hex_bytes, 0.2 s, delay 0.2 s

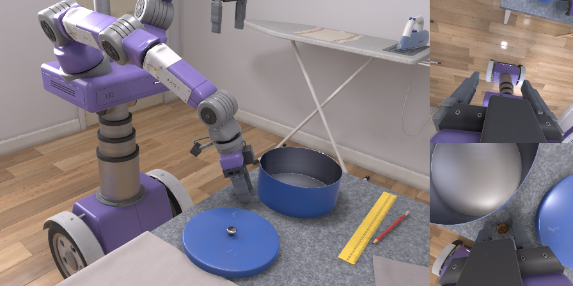R 99 535 804, 35 94 -4, -13 0 -99, 45. L 48 213 1177, 0 100 0, -66 0 -75, 94. Camera 551, 2 45 89, 100 -5 0

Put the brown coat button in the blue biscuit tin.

7FF8008007F88097FFBC4800800800800800800000
